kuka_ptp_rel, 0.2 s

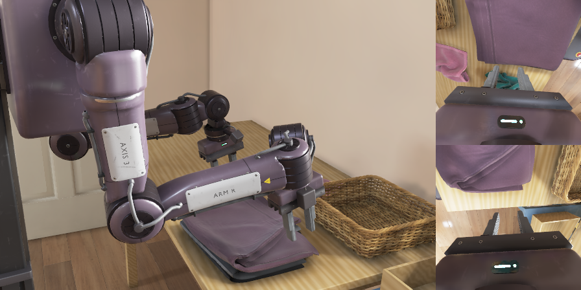R joints 3 -8 11 104 -67 -96 -35, 465 -190 142, 21 0 -98, 98 0 21, 40. L joints 0 6 -23 107 19 -94 -85, 464 130 142, 20 1 -98, -98 0 -20, 40. Torso joints 853. Base. Camera -93 -854 623, 45 83 -33, 88 -47 1

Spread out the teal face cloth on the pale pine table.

R: PTP_REL {A1 0.08, A2 0.10, A3 -0.35, A4 -0.10, A5 0.10, A6 -0.08, A7 0.25}
L: PTP_REL {A1 -0.10, A2 -0.18, A3 0.41, A4 -0.05, A5 -0.10, A6 0.08, A7 -0.32}
SET_base({forward 3.7, left 20.8, turn_left -0.34})
